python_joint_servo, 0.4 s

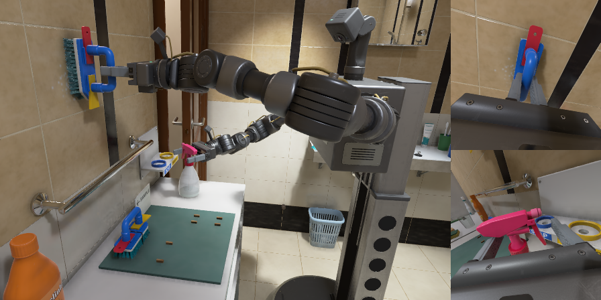R joints 48 31 -73 103 12 -23 -128, 641 -26 163, 76 65 -6, 65 -76 0, 100. L joints 112 57 -98 101 -19 -36 107, 736 355 510, 100 -9 1, -9 -100 0, 17. Torso joints 711. Base. Camera 415 1064 568, 5 -95 -32, -100 -7 3
right.servo_j([0.830, 0.537, -1.266, 1.791, 0.203, -0.395, -2.232])
right.gripper.move(0.100)
left.servo_j([1.959, 0.990, -1.708, 1.759, -0.325, -0.629, 1.872])
left.gripper.move(0.017)
torso.move(0.711)
base.move(0.000, 0.000, 0.000)

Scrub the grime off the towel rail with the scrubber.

right.servo_j([0.832, 0.535, -1.266, 1.782, 0.200, -0.390, -2.228])
left.servo_j([1.856, 1.009, -1.717, 1.771, -0.187, -0.648, 1.782])
left.gripper.move(0.000)
base.move(0.000, 0.000, -0.001)
